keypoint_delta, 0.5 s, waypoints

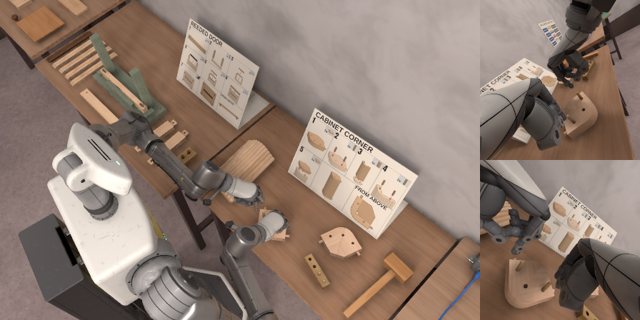R -21 1478 627, 18 97 16, 72 -24 65, 0, tips 22 47 87, 18 56 134, 7 47 80, -11 44 72. L -96 1474 704, 23 97 -5, -95 24 21, 0, tips 23 -48 87, 19 -52 135, 7 -47 80, -10 -44 71. Camera 1572, -9 85 52, 99 10 0

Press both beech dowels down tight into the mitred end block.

R500520500502500502502500501t500500500i500500500m500499501r500499500 L526522495500500501500500501t500500500i500500500m500500501r500500500
